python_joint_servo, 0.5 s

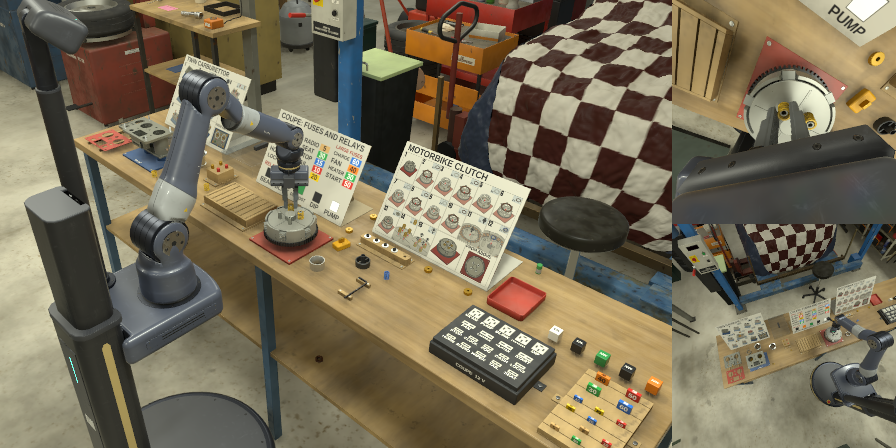R joints -2 35 88 0 58 -43, 509 16 111, -1 0 -100, 70 -71 0, 18. Torso joints 528. Base. Camera -565 -1216 1099, 60 58 -55, 70 -72 0
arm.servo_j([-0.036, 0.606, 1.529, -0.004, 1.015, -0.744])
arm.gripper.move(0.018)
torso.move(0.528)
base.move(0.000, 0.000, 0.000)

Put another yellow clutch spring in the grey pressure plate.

arm.servo_j([-0.036, 0.617, 1.533, -0.004, 0.999, -0.744])
arm.gripper.move(0.000)
